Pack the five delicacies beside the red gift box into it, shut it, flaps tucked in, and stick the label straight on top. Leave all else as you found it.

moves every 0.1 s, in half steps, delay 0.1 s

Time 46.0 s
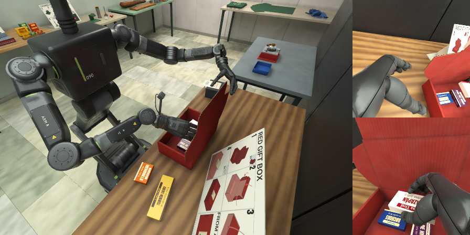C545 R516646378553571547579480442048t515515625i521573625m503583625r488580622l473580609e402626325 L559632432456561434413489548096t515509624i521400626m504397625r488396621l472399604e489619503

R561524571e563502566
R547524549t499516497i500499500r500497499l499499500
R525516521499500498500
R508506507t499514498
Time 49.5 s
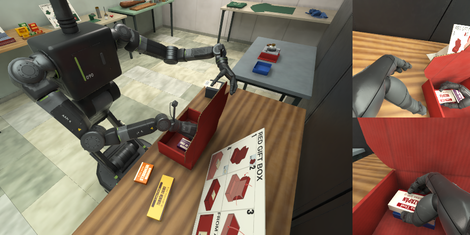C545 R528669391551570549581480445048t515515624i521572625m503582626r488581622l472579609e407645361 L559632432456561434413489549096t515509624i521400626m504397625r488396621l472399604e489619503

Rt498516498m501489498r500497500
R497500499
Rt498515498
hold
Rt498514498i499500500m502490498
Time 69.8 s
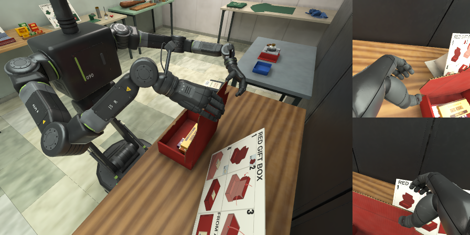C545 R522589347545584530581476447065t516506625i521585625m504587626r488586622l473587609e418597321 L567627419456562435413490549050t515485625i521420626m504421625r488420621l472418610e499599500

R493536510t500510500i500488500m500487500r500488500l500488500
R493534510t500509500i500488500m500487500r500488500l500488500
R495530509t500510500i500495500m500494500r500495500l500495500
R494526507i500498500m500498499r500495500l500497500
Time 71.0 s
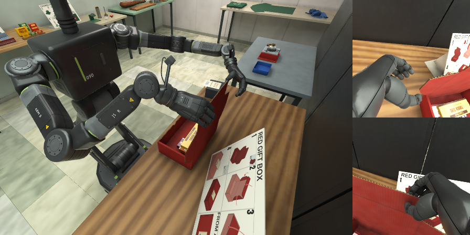C545 R522600349545584530581476447015t515533624i521562625m504563625r488564622l473566609e415604321 L567627419456562435413490549050t515485625i521420626m504421625r488420621l472418610e499599500

Rt500503500i500497500m500496500r500495500l500495500
Rt500504500i500496500m500496500r500495500l500495500
Ri500495500m500495500r500495500l500495500
Rt500503500m500495500r500495500l500495500
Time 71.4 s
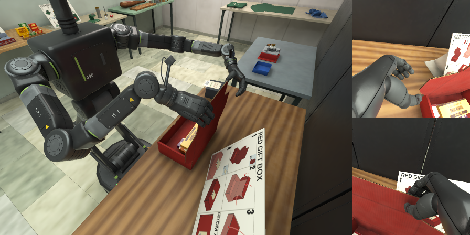C545 R522600349545584530581476447007t515536624i521558625m504557625r488557622l473559609e415604321 L567627419456562435413490549050t515485625i521420626m504421625r488420621l472418610e499599500

Rt500504500i500495500m500495500r500495500l500495500
Rt500504500i500495500m500496500r500496500l500496500
Rt500502499i500498499m500500499r500495500l500495500
Rt501510496i499494497m500498498
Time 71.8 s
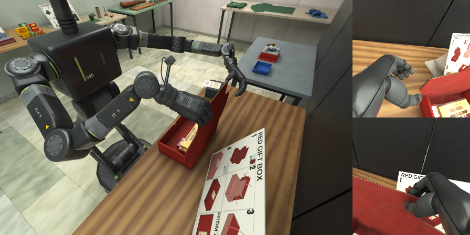C545 R522600349545584530581476447000t515538625i521554626m504552626r488552622l473554609e415604321 L567627419456562435413490549050t515485625i521420626m504421625r488420621l472418610e499599500

Rt502518492i499491495m500497497
R490500502493500490500t502520492i499490496m500496498r501496498
R476502511484500474500i499490496m501495498
R464506518475500459500i499489496l500498499
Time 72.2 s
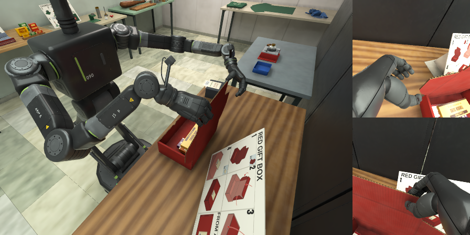C545 R521600350547583528580472448000t516540623i521554625m504552624r488550622l473551609e413607321 L567627419456562435413490549050t515485625i521420626m504421625r488420621l472418610e499599500

R460512523470500454500
R463518521469500451500t501517493
R469524519469500451500e442578513
R474530514469500451500e441584525
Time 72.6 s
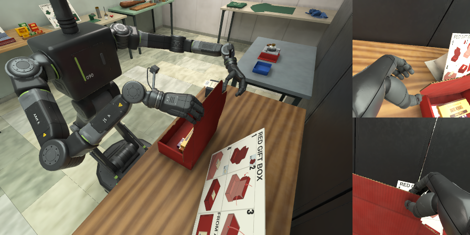C545 R516601353571569514567440456000t516541623i521555626m505552624r488549622l472550609e403620321 L567627419456562435413490549050t515485625i521420626m504421625r488420621l472418610e499599499

R477534513469500451500i499486494r500498499l501500500e442588537
R481538511469502452500
R484540509471502456500t498515494
R489536505478502466500
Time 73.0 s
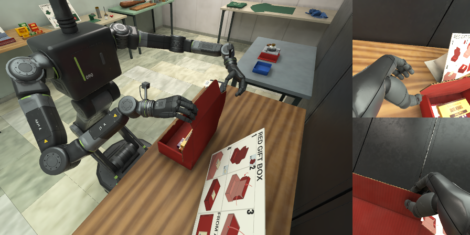C545 R512603355587548503547417469000t517542623i521556626m505552625r488549622l472550609e395632325 L567627419456562435413490549050t515485625i521420626m504421625r488420621l472418610e499599499

R496530502
Rt498513495m500493497r501496498l502499499
hold
R505514496501500502500
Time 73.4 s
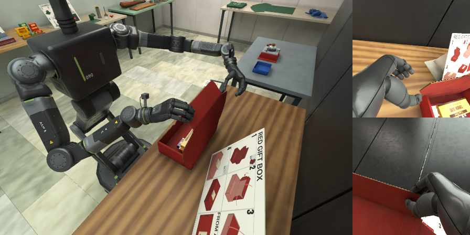C545 R510605356594534499533408478000t517543623i520556626m505553625r487551622l472551609e390641334 L567627419456562435413490549050t515485625i521420626m504421625r488420621l472418610e499599499

hold
R505514496
hold
Rt497512495m500493496l502499500e500488487
Re504474470
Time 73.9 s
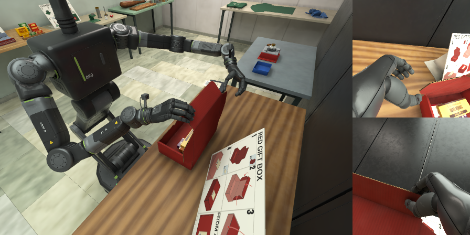C545 R510605356594534499533408479000t517543623i520556626m504553625r488551622l473551609e390641334 L567627419456562435413490549050t515485625i521420626m504421625r488420621l472418610e499599499

Re505462458
Rt497510496i500487495m501494497l501499499e507464462 Lt500498500i500502500m500501501r500502500
R497530499497502493500t499504498i500494498m501497499r500498499l500499500e491496491 L496498500499500498500t500497500m500500501r500503500l500502500
R489550505490502483500t500499500i499500500m500501500r500501500l500501500 L491500504497498499500t501490499i500505499m500502500
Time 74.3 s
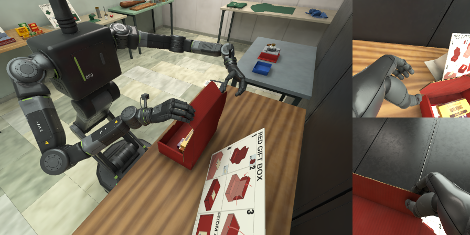C545 R511605356594534499533408479000t517542623i521556626m504553625r488551622l473552609e390635326 L567627419456562435413490549049t515485625i521421626m504421625r488421621l472419610e499599499

R485572507485502476500t500499500i499501500r500501500 L491498504t500499500i500501500m500501500
R489576505482500475500t500497500i499501499m500501499r501501499l500502500e470554554 Lm500502500
R496576502482500475500t500498500i500501499m500502499r500502500l500502500e488524527 L497496499i500499500
R504574498485500476500t499495500i500504500m500505500r500505500l500505500
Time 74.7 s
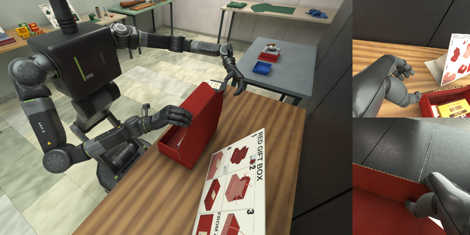C545 R509614357598521496520403487001t517540623i520558626m504555625r487553622l473553609e385643334 L566627420457561433413491548044t515481624i521423626m504422626r488423622l472420609e498600502

R504566498491498484500t498486501i500509499m500511499r500511500l501516499
R499550498t498481502i501510498m501513499r500517500l502518499
R492524497505500511500t499481502i501510497m501515497r500519499l504522498
R486492493514502520500t499488501i501504497m501510497r501513498l504516498e470524520
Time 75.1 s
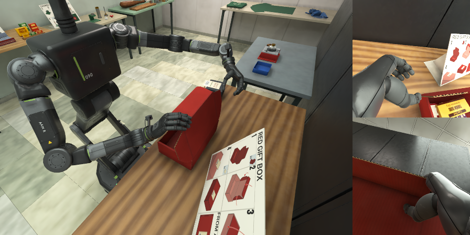C545 R507622358600508495508400494032t516529624i521577626m503573627r487568623l471570609e385643333 L565627420457561433413492548045t515483625i521423625m504423626r488423622l472420609e498600502

R480464489518502525500m501506497r501510497l504513497e463534535
R470446483517500523500i500497499m501501498r500502499l500502500
R462440469514498520500m500496501r500498500l498495501
R458442456514498520500i499497501m499494502r500496501l498493502
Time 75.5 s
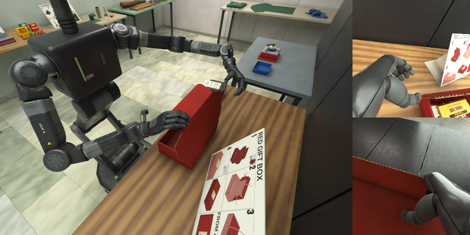C545 R505618356597523496522404485050t515517625i522581623m505583623r488582620l475587607e379647338 L566628419457561433413491548045t515483625i521423625m504423626r488423622l472420609e498600502

R458452438514500520500i499497501r500497501
R456466428514500520500i499496502
R454478418515500519500
R458488418522498523500i500499501
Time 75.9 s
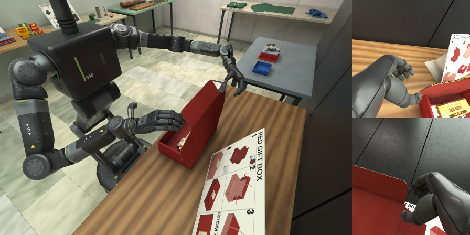C545 R496610344593538499536410476046t515516625i521577625m504577625r488578622l473580609e371634319 L566627419457561434413491548045t515483625i521423625m504423626r488423622l472420609e498600502

R477506425537496532500
R498524433551494540500
R515538441561492547500
R519540445565492550500
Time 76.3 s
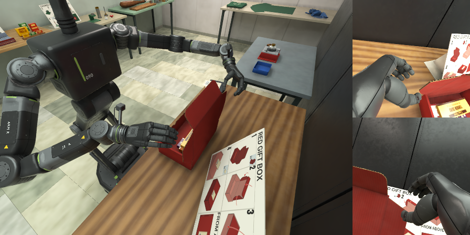C545 R492611332585552510551424461045t515517625i521577626m504577625r488577622l473580609e367622310 L566627419457561433413491548045t515483625i521423625m504423626r488423622l472420609e498600502

R518538452561492547500e519396456
R515536456558492544500
R512534459553494539500
R513530461550496537500
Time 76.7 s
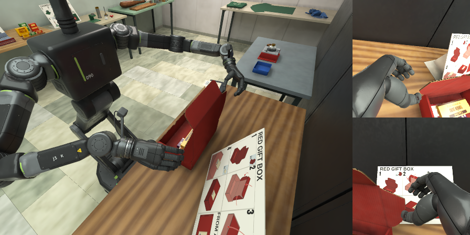C545 R496621323563566541573467440045t515517625i521577626m504577625r488577622l473580609e371600301 L566627419457561434413491548045t515483625i521423625m504423626r488423622l472420609e498600502

R514530463547496536500e538464496
R513524470540496530500e537490503
R508520479533496524500
R504510489521496512500
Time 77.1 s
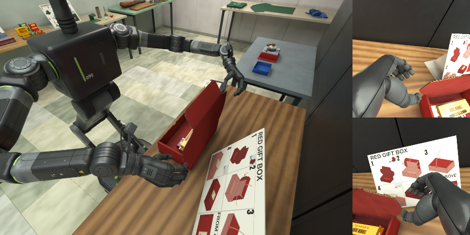C545 R498626317549564559578498437045t515517625i521577626m504577625r488577622l473580609e376596300 L566627419457561434413491548045t515483625i521423625m504423626r488423622l472420609e498600502

R500504496510498507500
hold
hold
hold
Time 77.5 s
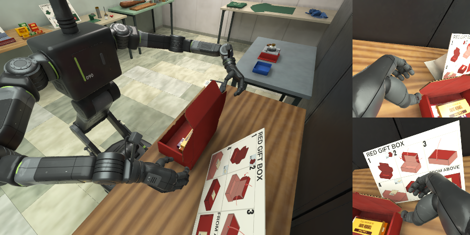C545 R499627316544561566579509439045t515517625i521577626m504577625r488577622l473580609e379596301 L566627419457561434413491548045t515483625i521423625m504423626r488423622l472420609e498600502

hold
R506502522499502498500t500502500i500497500m500498500r500498500l500498500 L481502482499498498500t500497500i500502500m500503500r500502500l500501500
R514506544498504496500t500508500i500492500m500492500r500492500l500492500 L463504467498496496500t500492500i500507500m500508500r500508500l500507500
R525506563t500508500i500492500m500491500r500492500 L452506452t500495500i500506501m500505500r500506500
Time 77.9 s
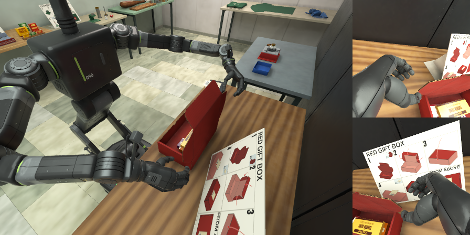C545 R500628320545561565578508438040t515519625i521574626m504575625r488575622l473577609e380596301 L563628416458561433412492548039t515480625i521426625m504426626r488425622l472422610e497601504

R528504562t501506499i500497499m500499500l500494500 L455502450t501488498i500505499m500503499r500506500l500507500
R531500554499500498500t500501500i500497500m500499500l500499500 L461500448t500498500i500501500m500503500r500502500l500501500
R527500545t500504500i500496500m500496500r500496500l500496500e533500509 L467498451499500498500t500497500i500505500m500505500r500505500l500505500
R517498527t500503500m500495500 L479496468t500499500i500503500
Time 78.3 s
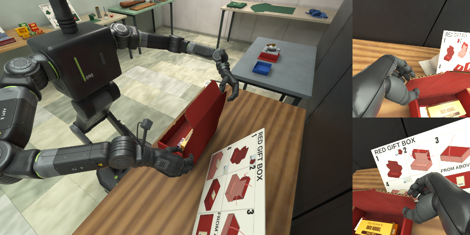C545 R505629329546561564578507438031t515524624i521569625m504571625r488569622l473571609e384598303 L557629408459561432412493547028t515473624i521430625m504430625r488431622l472428610e496601504

Rt500501500i500499500m500498500 Li500501500m500501500
Rt501509498i500495499m500498499 L496496500t501483495i500508498m500505498
Rt500501500i501500500m500498500 Lt499500500i500502500m500501500
Rt500505499i500497499 Lt500496499i500503499m500503499
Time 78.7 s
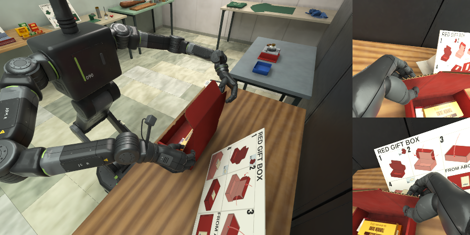C545 R507629332546561564578506438019t516531624i521563625m504566625r488566622l473568609e387597303 L555629405459561432412494547012t516464622i521437624m504436624r488434621l472432610e496601504

Rt499501501i500497501m500497501r500495500l500495500 Lt499507503i500499501m500500501r500502500l500503500
Ri500496500m500495500 Lt500501502i500502501m500504501r500505500l500506500
Rt500502501i500496500m500495500r500495500l500495500 Lt500500501m500504501
Rt500504500i500494500m500495500r500495500l500495500 Lt500495500i500505500m500505500r500505500l500506500
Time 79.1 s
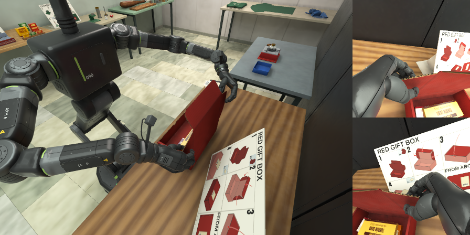C545 R507629332546561564578506438014t515532624i521561625m504562625r488561622l473564609e387597303 L555629405459561432412494547017t515469625i521437626m504438626r488437622l472436610e496602504

Rt500505500m500495500r500495500l500495500 Lt500495500i500506500m500506500r500505500l500506500
Rt500505500i500495500m500495500r500495500l500495500 Lt500495500i500506500m500506500r500505500l500506500
Rt500505500i500494500m500495500r500494500l500495500 Lt500495500i500506500m500506500r500505500l500506500
Rt500500499m500495500r500499500l500495500 Lt500497500i500506500m500506500r500505500l500501499
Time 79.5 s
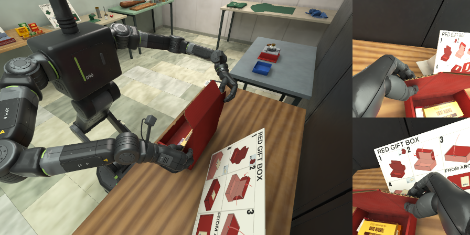C545 R507629332546561564578506438003t515536625i521554626m504555625r488556622l472557609e387597303 L555629405459561432412494547004t515464625i521444626m504445626r488444622l472443610e496602504

Rt500504499i500498499m500499500r500498499l500494500 Lt500497499i500502499m500501499r500507500l500502499
Rt501510497i500496498m500499499r500497499 Lt501490496i499504498m500502498r500502499
Rt502517495i499494497m500498498r500497499 Lt502483494i499505497m501503498r500503499
Rt502518493i499493496m501496497 Lt502482493i499506497m501504498r501504498l501500500
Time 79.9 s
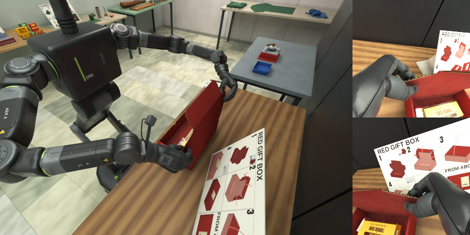C545 R507629332546561564578506438000t515538624i521552625m504554625r487555622l472551609e387597303 L555629405459561432412494547000t515462624i520448625m504447625r487446622l472445609e496602504

R494500505500508500500i499491496m501495497r501496498l500499500 L495500502500490500500i500506497m500505498r501504498l501501500
R487502510499524498500 L485500507499476498500
R481502515498536496500t501516494m500495498 L478502510499462498500i500507498m500505498l500501500
R478502519500542496500r500497499 L473502512497458497500r500503499
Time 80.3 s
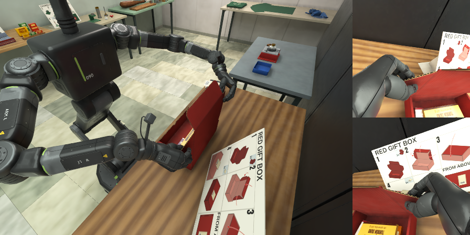C545 R506629332552561559572505431000t515539624i520552625m504554625r488555622l472550609e386598303 L554629406466561429408495539000t515461624i521449624m504447625r488446622l473445609e495601507

R481502520500542496500 L472502511497458497500
R482502519499540494500 L472504506497462497500
R485502520498540495500t502517494i500492497r501495498l501498499 L473504504497462497500
R486502522498540495500 L470504503495460498500
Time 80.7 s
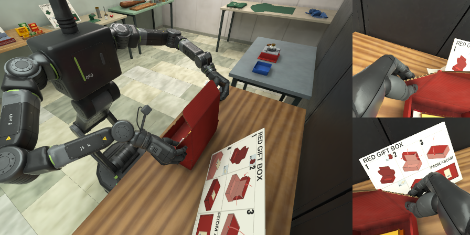C545 R503629335569560541549502413000t515539624i521551625m504554625r487557623l472550609e385609307 L550629408490560421401498511000t515462624i521449625m504447625r487445622l472445609e491598517

R484504527500544496500e534542531 L468504502497454497500
R484504532499548494500e545542536 L465506501496452495500r501505498
R485506535499550494500 L464506499496450495500
R488506541497548493500 L461506496493450494500
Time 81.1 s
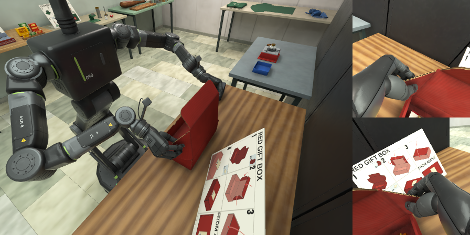C545 R500630339580557518522499402000t515539624i521551625m504554625r487557623l473549609e392617313 L546630408516558420402501482000t515461624i521448625m504447625r487446622l473446609e488605517

R490508544497548493500 L457508493493450494500
R493510552494548492500 L450512488494450492500
R494514560491548491500 L444516479495452489500t500486495i499509496r500503499
R491524561490540487500t502515495i498490496l500501500e553560597 L439526482492460486500
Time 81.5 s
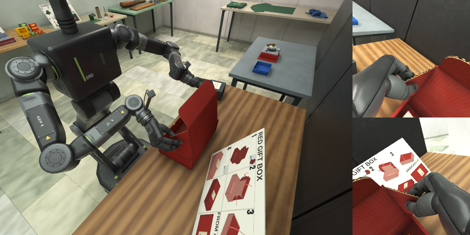C545 R499631346585552490491495401000t515540624i522553626m504554625r488554622l473549609e404625325 L539631407544552427413506452000t516460624i521446626m504447625r488449621l473446609e487618507

R482536557487526482500e514568584 L439538493487474482500
R472548546486512478500e477572565 L443550506486486478500
R467556535483504477500e457566546 L450558512486496478500
R469558528486500478500e449560539 L457562513486500480500t498488495i499512495m500503498
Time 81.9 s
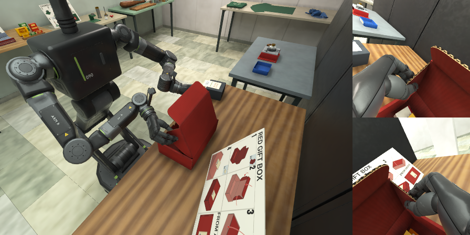C545 R495637353588540475477490403000t516540624i520555626m504553625r488551620l473550609e405634336 L531636408559540430421511440000t517459624i521443626m504447625r488450621l473446609e483627503

R475558522486498480500e450552536 L467560509487502482500e447542520
R483546516489498485500e461538529 L476548505491502484500e452540511
Rt500514494i500488495m500497499r500501500 L487532500t497489496
hold
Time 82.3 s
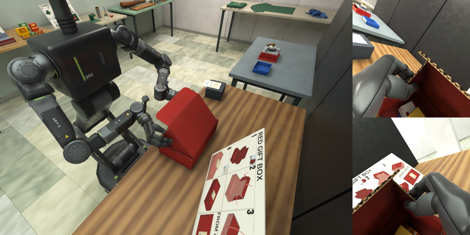C545 R490645356592527472475484404000t516540624i520555626m504553625r488551620l473550609e396644342 L526644411563526427423516438000t517459623i521442626m504447625r488450621l473446609e475634507

R503504503500496500500 L497508493
hold
hold
L498506492
